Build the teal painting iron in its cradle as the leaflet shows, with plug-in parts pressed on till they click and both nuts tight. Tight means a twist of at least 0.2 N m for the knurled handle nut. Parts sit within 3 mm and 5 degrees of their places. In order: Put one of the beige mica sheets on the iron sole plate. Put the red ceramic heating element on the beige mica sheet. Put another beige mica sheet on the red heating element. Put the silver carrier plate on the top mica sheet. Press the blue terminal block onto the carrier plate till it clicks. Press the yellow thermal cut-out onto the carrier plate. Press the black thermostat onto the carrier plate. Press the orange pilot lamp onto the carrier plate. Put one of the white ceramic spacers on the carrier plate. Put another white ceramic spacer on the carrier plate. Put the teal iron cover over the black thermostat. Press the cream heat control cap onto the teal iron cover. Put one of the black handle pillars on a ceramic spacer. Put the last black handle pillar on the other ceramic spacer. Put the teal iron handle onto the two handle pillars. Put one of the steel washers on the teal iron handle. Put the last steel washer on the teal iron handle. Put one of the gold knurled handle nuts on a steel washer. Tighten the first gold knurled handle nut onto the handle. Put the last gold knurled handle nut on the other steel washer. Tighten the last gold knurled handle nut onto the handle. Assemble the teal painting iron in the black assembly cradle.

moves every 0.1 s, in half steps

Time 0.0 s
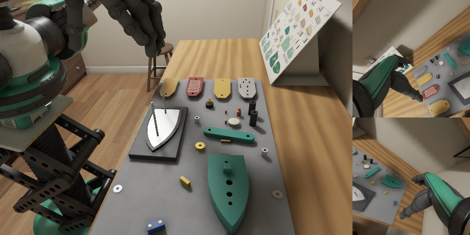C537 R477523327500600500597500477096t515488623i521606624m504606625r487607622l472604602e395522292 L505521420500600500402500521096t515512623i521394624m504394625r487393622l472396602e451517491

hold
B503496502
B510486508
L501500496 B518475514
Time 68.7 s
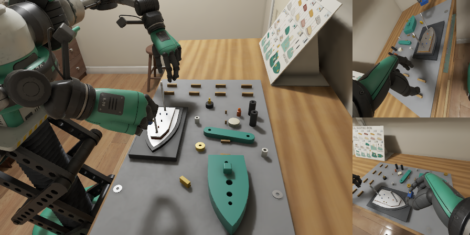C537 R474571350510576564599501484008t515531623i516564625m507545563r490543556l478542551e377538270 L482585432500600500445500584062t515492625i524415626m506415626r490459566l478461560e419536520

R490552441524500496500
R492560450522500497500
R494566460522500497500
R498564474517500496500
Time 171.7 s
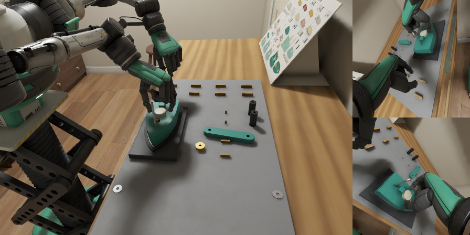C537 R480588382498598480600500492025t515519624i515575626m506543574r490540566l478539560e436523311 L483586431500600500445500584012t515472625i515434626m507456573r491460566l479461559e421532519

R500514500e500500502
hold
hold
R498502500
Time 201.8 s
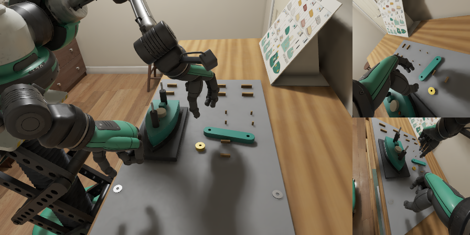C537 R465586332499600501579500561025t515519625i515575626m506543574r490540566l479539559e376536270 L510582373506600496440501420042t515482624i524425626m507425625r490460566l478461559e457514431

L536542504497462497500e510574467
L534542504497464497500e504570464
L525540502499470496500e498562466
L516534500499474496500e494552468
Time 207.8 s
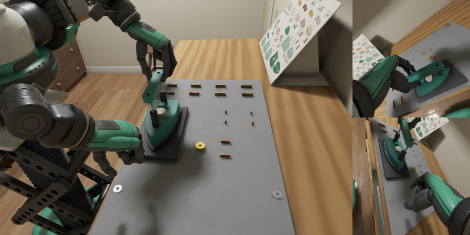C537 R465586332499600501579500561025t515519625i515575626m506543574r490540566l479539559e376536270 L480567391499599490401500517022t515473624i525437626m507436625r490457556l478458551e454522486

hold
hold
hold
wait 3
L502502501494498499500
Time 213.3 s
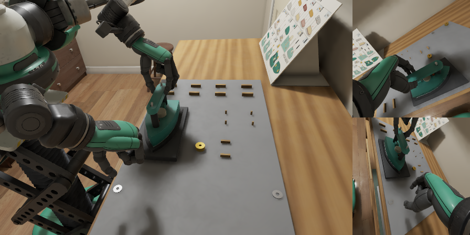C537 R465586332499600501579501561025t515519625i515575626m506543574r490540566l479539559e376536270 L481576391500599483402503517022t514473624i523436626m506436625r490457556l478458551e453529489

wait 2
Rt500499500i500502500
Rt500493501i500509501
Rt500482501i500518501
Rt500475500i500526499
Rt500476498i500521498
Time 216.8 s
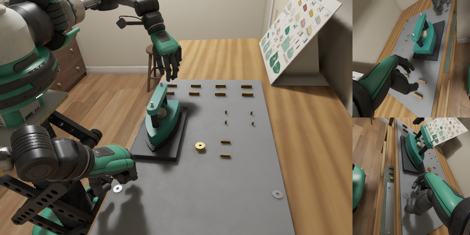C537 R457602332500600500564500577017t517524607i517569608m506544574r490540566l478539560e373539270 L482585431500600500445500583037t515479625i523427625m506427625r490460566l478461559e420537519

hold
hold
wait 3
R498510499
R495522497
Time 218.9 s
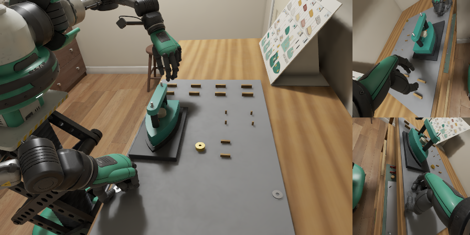C537 R456608332500600500564500577010t517529606i518564607m506544574r490540566l478539560e373540270 L482585431500600500445500583037t515479625i523427625m506427625r490460566l478461559e420537519

Rt500502500i500495500
Rt500502500
Rt500503500i500496500
Rt500503500i500496501
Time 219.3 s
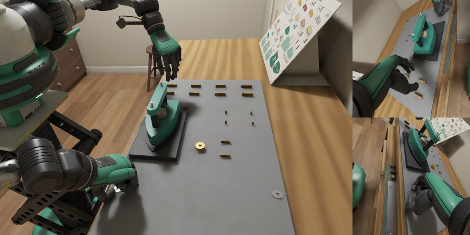C537 R456608332500600500564500577006t517531606i518561607m506544574r490540566l478539560e373540270 L482585431500600500445500583037t515479625i523427625m506427625r490460566l478461559e420537519

Rt500504500i500496501
Rt500500499i500499500
Rt501503498i501497498m500500498r500500498l501500498
Rm500500497r500500497
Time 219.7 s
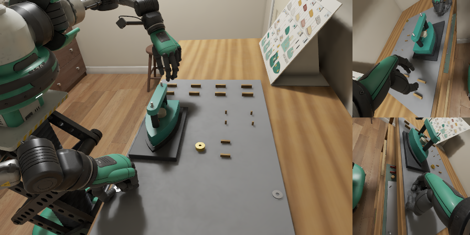C537 R456608332500600500564500577006t517531606i518561607m506544573r490540565l479539559e373540270 L482585431500600500445500583037t515479625i523427625m506427625r490460566l478461559e420537519

R498502499t501504499i501496499m500500497r500500497l501500497
R498492500m500500497r500500497l501500497
R498482500m500500497r500500497
R500476500m500500497r500500497l500500498
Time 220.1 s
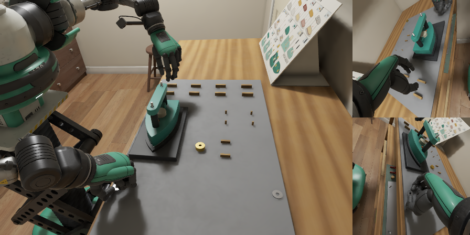C537 R456606332500600500564500577005t518532607i519560608m506544569r490540562l479539556e373539270 L482585431500600500445500583037t515479625i523427625m506427625r490460566l478461559e420537519

R500474500i500496498m500500497r500500497l500500498
R503460505
R505442513t500503498m500500497r500501498l500501498
R515424529t500502499i500498499m500501498l500501499
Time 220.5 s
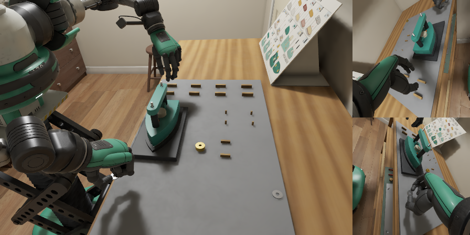C537 R457596334500600500564500577005t518532607i518560608m506544566r490540559l479540553e372538270 L482585431500600500445500583037t515479625i523427625m506427625r490460566l478461559e420537519

R523416544500498500500m500501500r500502500l500501500e544480502
R533418558m500500502e563472505
R539426567r500501501l500500501e577468510
R541436576e584470517
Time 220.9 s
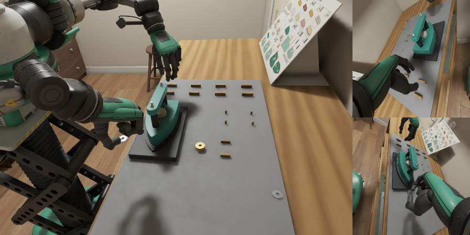C537 R464580346500600500564500577005t518532607i518560608m506544567r490542559l478540554e385533271 L482585431500600500445500583037t515479625i523427625m506427625r490460566l478461559e420536519

R544444580502500500500e586468524
R545450584e589466534
R545462582e586466541
R541478574
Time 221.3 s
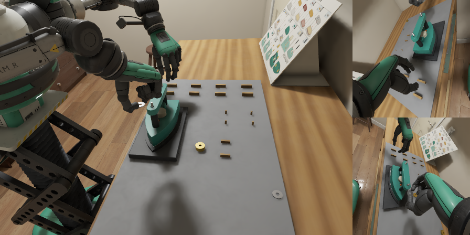C537 R474571363500600501563500577005t518532607i518560608m506544567r490542560l478540554e403526278 L482585431500600500445500583037t515479625i523427625m506427625r490460566l478461559e420537519

R534494562t500503498i501496498
R520512538
R508522515t500504498i501495498m500500499
R500516500t500502499i501496499
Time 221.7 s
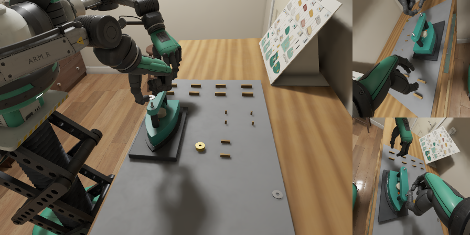C537 R477574370500600501563499577005t518532607i518560608m506544567r490542560l478540554e412525283 L482585431500600500445500583037t515479625i523427625m506427625r490460566l478461559e420537519

R498506499
Rm500500501
Ri500497498
hold
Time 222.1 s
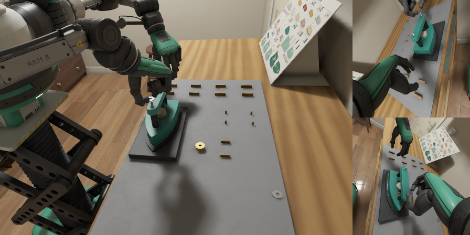C537 R477574370500600501563499577005t518532607i518560609m506544568r490542560l478540554e412525283 L482585431500600500445500583037t515479625i523427625m506427625r490460566l478461559e420537519

L500500500
hold
hold
R501502498503500497500
R501504496504500493500
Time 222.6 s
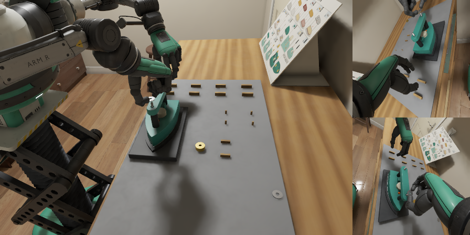C537 R477574370501600502563498577005t518532607i518560608m506544568r490542560l478540554e411526283 L482585431500600500445500583037t515479625i523427625m506427625r490460566l478461559e420537519

R501504496505500495500
hold
hold
hold
hold
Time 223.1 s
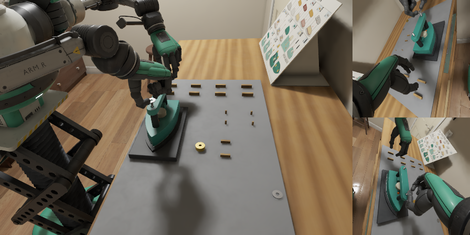C537 R478575370503600504563495577005t518532607i518560608m506544568r490542560l478540554e410527282 L482585431500600500445500583037t515479625i523427625m506427625r490460566l478461559e420537519

R498504500499500502500
R499508502497500505500
R500510502
R500508500
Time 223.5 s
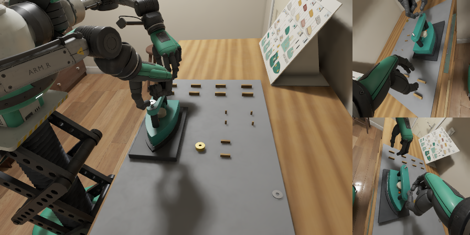C537 R478576370501600503563497577005t518532607i518560608m506544568r490542560l478540554e411527282 L482585431500600500445500583037t515479625i523427625m506427625r490460566l478461559e420537519

hold
hold
hold
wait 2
R500504500
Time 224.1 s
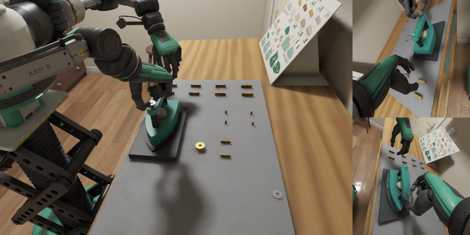C537 R478577370501600503563497577005t518532607i518560608m506544568r490542560l478540554e411527282 L482585431500600500445500583037t515479625i523427625m506427625r490460566l478461559e420537519

R500508500
R500510500
R500508500
R498506500
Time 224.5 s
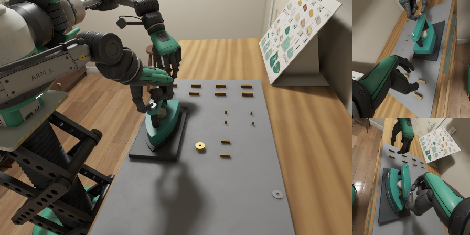C537 R478579370501600503563497577005t518532607i518560608m506544568r490542560l478540554e411528282 L482585431500600500445500583037t515479625i523427625m506427625r490460566l478461559e420537519

hold
hold
hold
Rt500501499i501498499
Rt499500500i500499500
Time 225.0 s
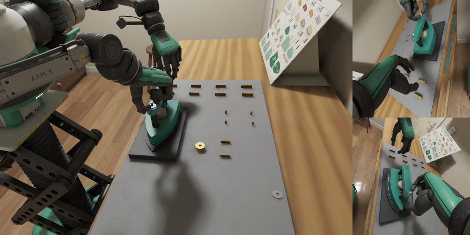C537 R477579370501600503563497577005t518532607i518560608m506544568r490542560l478540554e411528282 L482585431500600500445500583037t515479625i523427625m506427625r490460566l478461559e420537519

Rt500499500i500501500
Rt500498500i499502500
Rt500497500i499503500
Rt500493500i499508499m500500503r500500502l500500502
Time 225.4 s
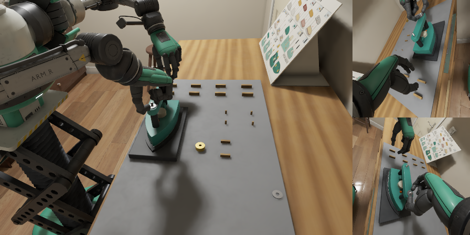C537 R477579370501600503563497577009t517529607i518563608m506544568r490542560l478540554e411528282 L482585431500600500445500583037t515479625i523427625m506427625r490460566l478461559e420537519

Rt500494501i499508500m500500504r500498503l500499504
Rt500496500m500500505r500498504
Ri500502500r500498503l501499503
Rt500500499m500500502r500500502
Rm500500501r500500502
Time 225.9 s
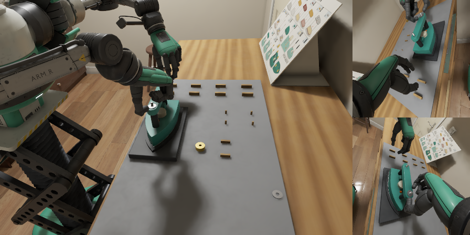C537 R477579370501600503563497577017t517524607i517570608m506544573r490540564l479539559e411528282 L482585431500600500445500583037t515479625i523427625m506427625r490460566l478461559e420537519

R500498500m500500501l500500501
R504488499500502500500
R509474496500506500500
R526472481500514500500
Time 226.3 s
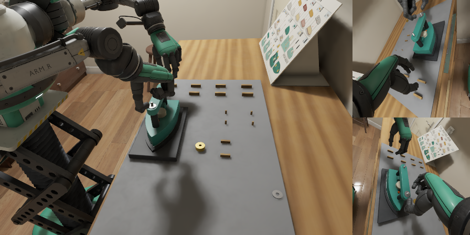C537 R479576369501600503566497575017t517524606i517570608m506544574r491540565l479539560e411527282 L482585431500600500445500583037t515479625i523427625m506427625r490460566l478461559e420537519

R554482460500526500500e503486505
R575498445500534500500
R584510440498536500500
R586518438498536500500
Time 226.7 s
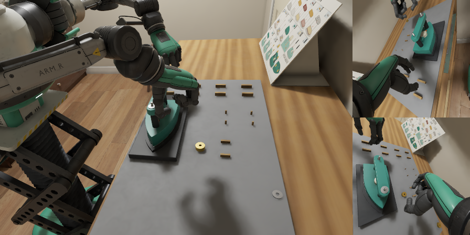C537 R494576358501600502581498558017t517524606i517570608m506544574r491540566l479539560e413526283 L482585431500600500445500583037t515479625i523427625m506427625r490460566l478461559e420537519

R584522440498538500500
R582526441500538500500e525502519
R582528441500538498500e528500522
R584530438498538499500
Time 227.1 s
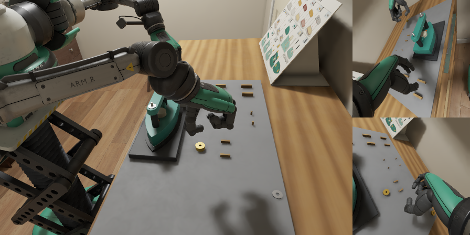C537 R512581345501600502594499534017t517524606i517570608m506544574r491540566l479539560e418527287 L482585431500600500445500583037t515479625i523427625m506427625r490460566l478461559e420537519

R582534441498538500500
R580536441498538500500
R580536441498538499500
R579540444498536499500e540514546
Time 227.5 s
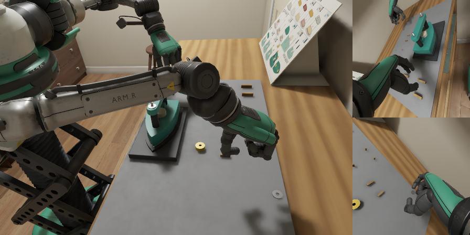C537 R529589333500600501600500508017t517524606i517570608m506544574r491540566l479539560e426530294 L482585431500600500445500583037t515479625i523427625m506427625r490460566l478461559e420537519

R576544447500536498500
R567544453500534498500
R551546463498528499500
R534540477498520499500
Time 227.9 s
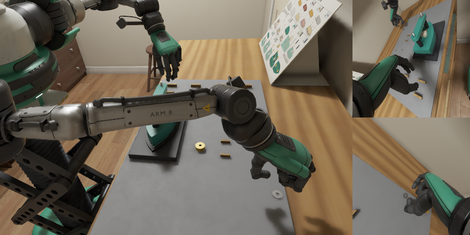C537 R541598324500600501599500486017t517524606i517570608m506544574r491540566l479539560e434535305 L482585431500600500445500583037t515479625i523427625m506427625r490460566l478461559e420537519

R516534490
R505522497500504498500
R501510498
hold
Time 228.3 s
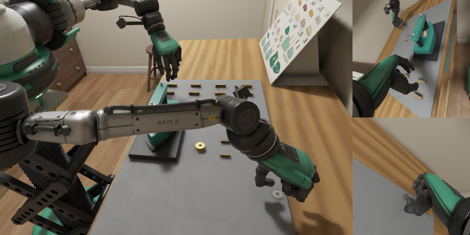C537 R542602323501600501599499483017t517524606i517570608m506544574r491540566l479539560e436538308 L482585431500600500445500583037t515479625i523427625m506427625r490460566l478461559e420537519

hold
hold
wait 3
R496510499
R491520498
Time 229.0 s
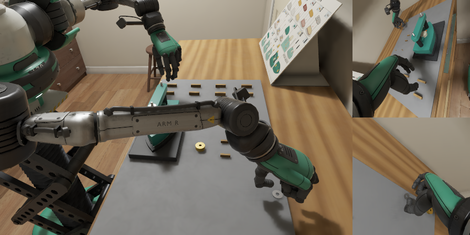C537 R542603323501600500599499483017t517524606i517570608m506544574r491540566l479539560e436538308 L482585431500600500445500583037t515479625i523427625m506427625r490460566l478461559e420537519

R493526498
R498522499
R500518500
R498514500
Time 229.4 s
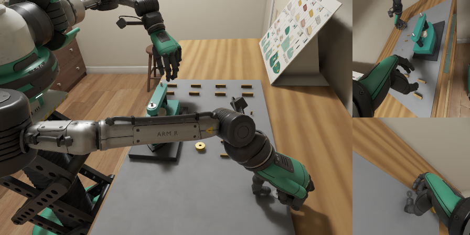C537 R541608323501600500599499483017t517524606i517570608m506544574r491540566l479539560e436540308 L482585431500600500445500583037t515479625i523427625m506427625r490460566l478461559e420537519

R498508500
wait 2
Rt500503500i500497500
Rt500505500i500495500
hold
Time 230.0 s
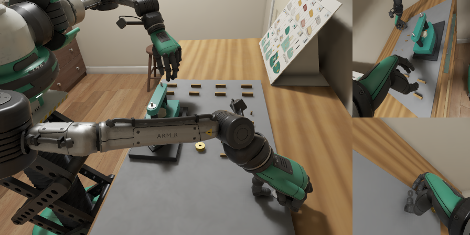C537 R541609323501600500599499483014t517526606i517567608m506544574r491540566l479539560e436541308 L482585431500600500445500583037t515479625i523427625m506427625r490460566l478461559e420537519

Ri500495500
Rt500502500i500495500
Ri500495500
Rt500502500i500495500
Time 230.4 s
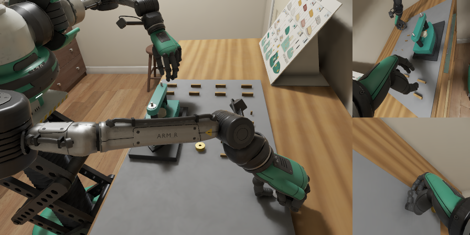C537 R541609323501600500599499483007t517530607i518562608m506544574r491540566l479539560e436541308 L482585431500600500445500583037t515479625i523427625m506427625r490460566l478461559e420537519

Rt500503500i500495500
Rt500504500i500495500
R500500500t500501499i500498499
Rt501503497i501496497m500500497r500501498l500500498
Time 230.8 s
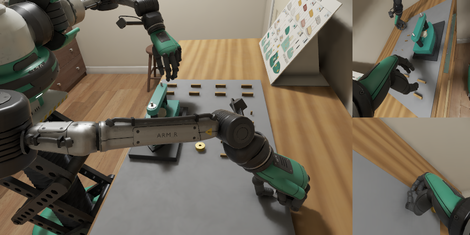C537 R541608323501600500599499483006t517531607i518559609m506544574r491540566l479539560e436541308 L482585431500600500445500583037t515479625i523427625m506427625r490460566l478461559e420537519

Rr500500497l501500497
R500498500t500505498i501494498m500500497
R500492500i501494498m500500497r500500497l501501497
R500484500m500500497r500500497
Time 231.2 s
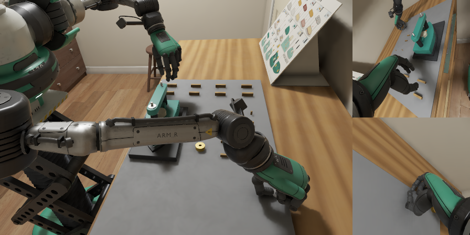C537 R541608323501600500599499483005t518531607i518560609m506544570r491540562l479539556e436541308 L482585431500600500445500583037t515479625i523427625m506427625r490460566l478461559e420537519

R500478500i501494497m500500497l500500498
R499476502m500500497r499501497l500500498
R489468513500492500500e495476487
R476458527500484500500m500500497l500501498
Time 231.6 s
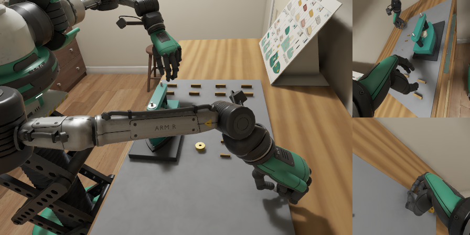C537 R540603324501600500599499485005t517531607i518560609m507544567r490541559l479540554e435538306 L482585431500600500445500583037t515479625i523427625m506427625r490460566l478461559e420537519

R460452547500476502500
R447450562500472502500m500501498r500501499l500501499
R441450570500470500500
R437454573500468500500
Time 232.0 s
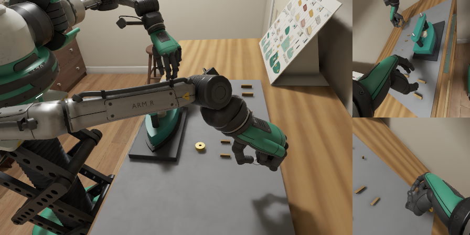C537 R531593335501600500600499504006t517531607i518560609m507545564r490541558l478541553e429532299 L482585431500600500445500583037t515479625i523427625m506427625r490460566l478461559e420537519

R438458575500468502500e478474479
R438460577500468502500e484476485
R436460577500468502500e485478487
R434464578500468502500e487486489
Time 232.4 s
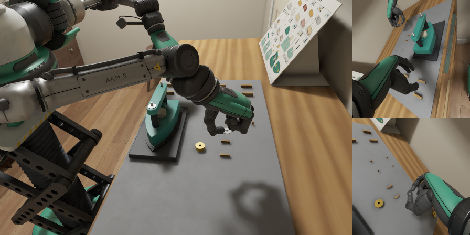C537 R518585351501600500597499526006t517531607i518560609m507545564r490542558l478541553e426527295 L482585431500600500445500583037t515479625i523427625m506427625r490460566l478461559e420537519

R436462577500468502500e490482494
R436468577500468502500
R436466577502468501500
R434468578502468501500
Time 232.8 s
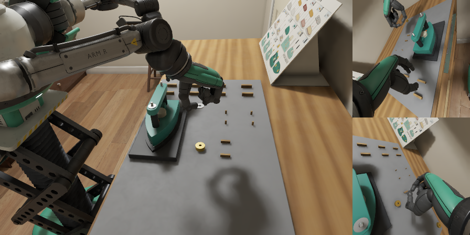C537 R505577367501600501588499547006t517531607i518560609m507545564r490542558l478541552e424524294 L482585431500600500445500583037t515479625i523427625m506427625r490460566l478461559e420537519

R434472578500468502500
R435474580500470502500e510484516
R437476579500470502500e511480518
R438480577500470500500
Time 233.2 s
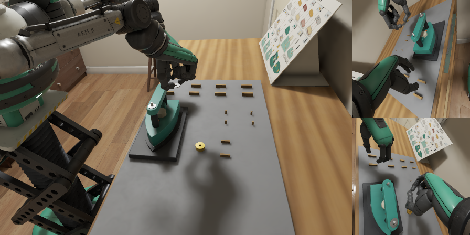C537 R491572383500600501576500565006t517531607i518560609m507545564r490542558l478541552e426521296 L482585431500600500445500583037t515479625i523427625m506427625r490460566l478461559e420537519

R444492567500472500500
R455504552500478502500
R473516531502486501500
R489520513
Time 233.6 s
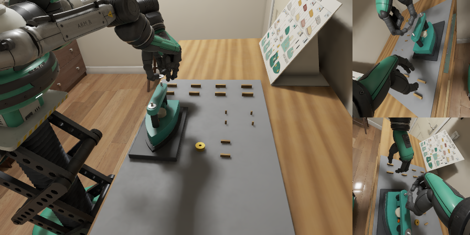C537 R482572395500600501564500577006t517531607i518560609m507545564r490542558l478541552e428521300 L482585431500600500445500583037t515479625i523427625m506427625r490460566l478461559e420537519

R497516503
R500506500500500500500
R500500500
hold
hold
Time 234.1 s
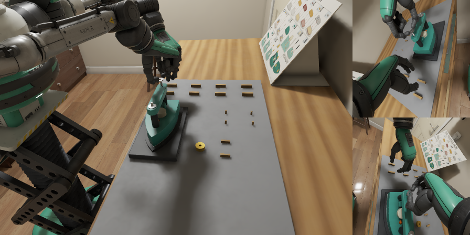C537 R482574395500600501564499577006t517531607i518560609m507545564r490542558l478541553e429522300 L482585431500600500445500583037t515479625i523427625m506427625r490460566l478461559e420537519

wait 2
R502502500
R504504499502500501500
R502504501
hold
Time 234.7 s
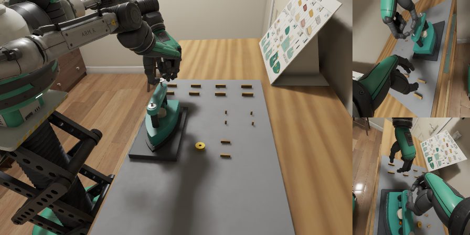C537 R482575395499600502564499577006t517531607i518560609m507545564r490542558l478541552e429523300 L482585431500600500445500583037t515479625i523427625m506427625r490460566l478461559e420537519

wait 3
R500502500
R500506500
R498506500
R498506500
